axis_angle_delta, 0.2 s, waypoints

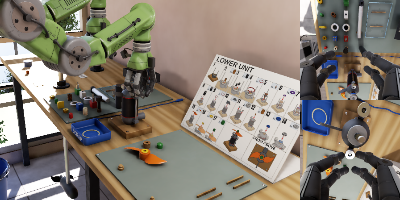R 575 -28 153, 0 0 -100, 95 31 0, 22, tips 17 -19 145, 18 20 146, -18 11 142, -18 -10 142. L 549 240 224, 0 0 -100, 100 0 0, 65, tips 19 41 146, 18 -41 147, -18 -41 147, -18 41 147. Base. Camera 20 -906 555, 52 77 -38, 84 -55 4

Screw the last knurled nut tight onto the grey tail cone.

right position: 0.0 0.0 0.0; rotation: -0.01 0.07 1.00 0.3; gripper: 2.5; thumb: 0.1 -0.1 0.1; index: 0.0 0.1 0.1; middle: 0.0 0.9 0.4; ring: 0.0 -0.9 0.4
left position: 0.0 0.0 0.0; rotation: 0.99 -0.16 -0.03 0.1; gripper: 6.5; thumb: 0.0 0.0 0.0; index: 0.0 0.0 0.0; middle: 0.0 -0.1 0.0; ring: 0.0 0.0 0.0
base: 0.0 0.0 0.0
